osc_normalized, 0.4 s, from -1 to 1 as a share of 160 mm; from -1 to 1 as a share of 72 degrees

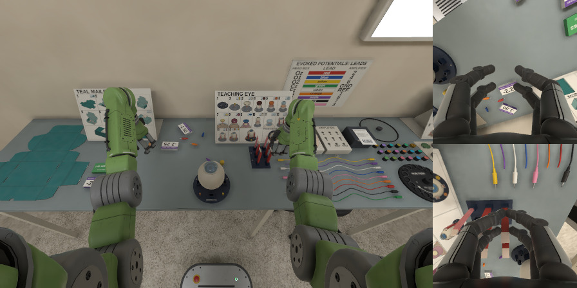R 621 -290 125, 0 12 -99, -100 -1 0, 0, tips 19 -4 146, 18 8 146, -18 14 146, -18 -14 146. L 589 323 193, 0 0 -100, 46 89 0, 33, tips 18 24 147, 18 -25 146, -18 -24 147, -18 25 146. Base. Head 0 50. Camera 112 0 785, 64 0 -77, 0 -100 0

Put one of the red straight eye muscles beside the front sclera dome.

[-0.031, 0.026, 0.302, 0.000, 0.000, 0.007, 1.00, 0.000, 0.000, 0.000, 0.000, 0.000, 0.000, 0.000, 0.000, 0.000, 0.000, 0.000, 0.000, 0.000, 0.000, 0.000, 0.000, 0.000, 0.000, 0.47, 0.000, 0.000, 0.000, 0.000, 0.000, 0.000, 0.000, 0.000, 0.000, 0.000, 0.000, 0.000, 0.000, 0.000, 0.000, 0.000, 0.000]
